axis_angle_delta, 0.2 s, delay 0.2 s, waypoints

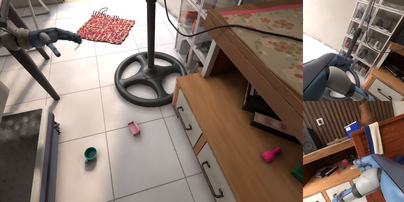R 525 -324 451, 56 77 -29, 82 -55 13, 81, tips 13 -10 103, 18 89 104, 3 90 105, -11 90 102. L 480 331 411, 73 -61 -30, -64 -77 0, 81, tips 13 10 103, 18 -89 104, 3 -89 105, -11 -90 102. Camera 621 -202 748, 16 57 -81, 96 -27 0

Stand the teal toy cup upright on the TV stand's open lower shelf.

right position: 0.0 0.0 0.0; rotation: 0.13 -0.96 0.24 0.1
left position: 0.0 0.0 -3.2
